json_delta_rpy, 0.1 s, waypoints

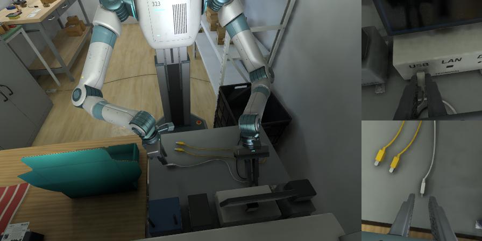R 593 -111 75, 0 17 -98, 100 -1 0, 28. L 753 247 46, 64 -1 -77, -2 -100 0, 15. Base. Camera 1012 -55 788, -67 5 -74, 13 99 -5

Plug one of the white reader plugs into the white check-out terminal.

{"right": {"position": {"x": 0.7, "y": 0.0, "z": 0.3}, "rotation": {"roll": -0.1, "pitch": -0.3, "yaw": 0.3}}, "left": {"position": {"x": 10.0, "y": -0.7, "z": -0.2}, "rotation": {"roll": 0.0, "pitch": -0.3, "yaw": 0.0}, "grip": 0.00}, "base": {"forward": 0.1, "left": 0.0, "turn_left": 0.0}}
